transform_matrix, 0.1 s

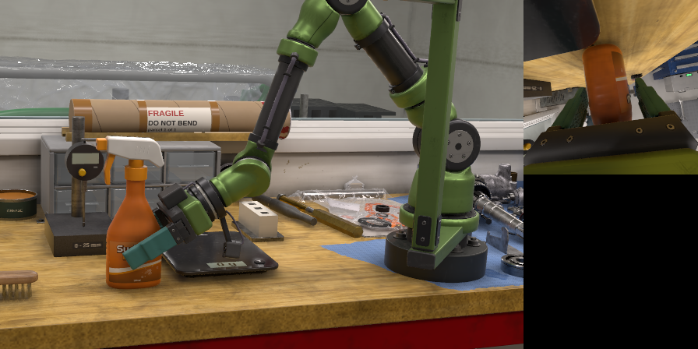R 378 363 55, 61 60 -52, -70 72 0, 76. Camera -293 1375 413, 41 -89 -19, -91 -42 5
matrix: -0.373 -0.699 0.610 0.378 -0.359 0.715 0.600 0.363 -0.856 0.004 -0.517 0.055; gripper: 0.076

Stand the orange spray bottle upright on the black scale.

matrix: -0.373 -0.699 0.610 0.378 -0.359 0.715 0.600 0.362 -0.856 0.004 -0.518 0.055; gripper: 0.036
